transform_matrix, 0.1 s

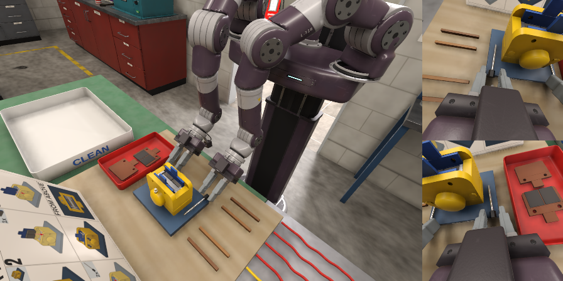R 457 -124 48, 79 2 -61, 2 -100 -1, 30. L 454 37 48, 79 -1 -62, -2 -100 -1, 30. Base. Camera 751 284 602, -57 -49 -66, -69 72 7
right matrix: 0.615 0.019 0.788 0.457 0.005 -1.000 0.020 -0.124 0.789 -0.008 -0.615 0.048; gripper: 0.030
left matrix: 0.616 -0.019 0.788 0.454 -0.017 -1.000 -0.012 0.037 0.788 -0.006 -0.616 0.048; gripper: 0.030
base: 0.000 0.000 0.000

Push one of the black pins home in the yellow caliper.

right matrix: 0.616 0.019 0.788 0.458 0.005 -1.000 0.020 -0.124 0.788 -0.008 -0.616 0.048; gripper: 0.000
left matrix: 0.616 -0.019 0.788 0.455 -0.016 -1.000 -0.012 0.037 0.788 -0.005 -0.616 0.048; gripper: 0.000
